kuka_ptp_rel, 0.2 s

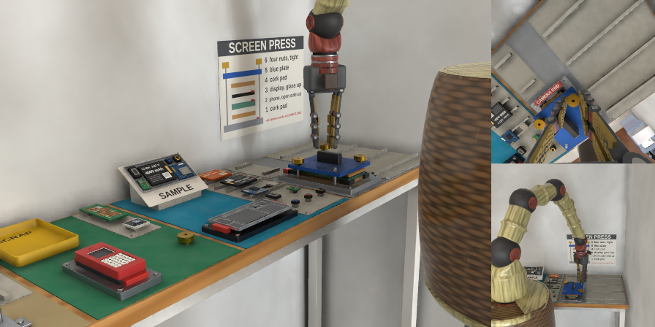R joints 29 37 36 76 0 32 -168, 566 -303 80, -1 0 -100, -65 -76 1, 26. Torso joints 418. Base. Camera -94 852 366, 60 -76 -25, -79 -61 -2

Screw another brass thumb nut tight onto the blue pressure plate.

PTP_REL {A1 -0.05, A2 0.25, A3 0.02, A4 -0.17, A5 0.00, A6 -0.10, A7 0.06}
GRIP(20.3)
